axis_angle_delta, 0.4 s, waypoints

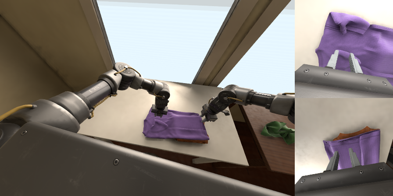R 511 -303 109, 0 0 -100, -98 -20 0, 32. L 473 18 72, -1 0 -100, 5 -100 0, 34. Base. Head 14 54. Camera 121 18 788, 56 14 -81, 25 -97 0

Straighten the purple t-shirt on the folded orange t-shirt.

right position: 8.4 2.1 -3.2; rotation: -0.68 -0.74 0.03 0.1
left position: 5.5 2.0 -1.1; rotation: 0.02 -0.05 1.00 8.0
base: 0.0 0.0 0.0
